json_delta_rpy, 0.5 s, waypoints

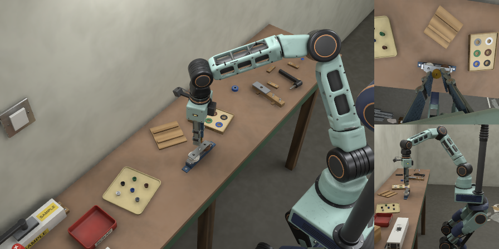R 472 194 112, 1 0 -100, 44 -90 1, 26. Base. Camera -153 900 1186, 47 -49 -73, -72 -69 0

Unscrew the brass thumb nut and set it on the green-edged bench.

{"arm": {"position": {"x": 55.6, "y": 50.9, "z": -15.3}, "rotation": {"roll": 0.2, "pitch": 0.1, "yaw": -46.6}, "grip": 0.00}, "base": {"forward": -0.1, "left": 0.1, "turn_left": 0.0}}
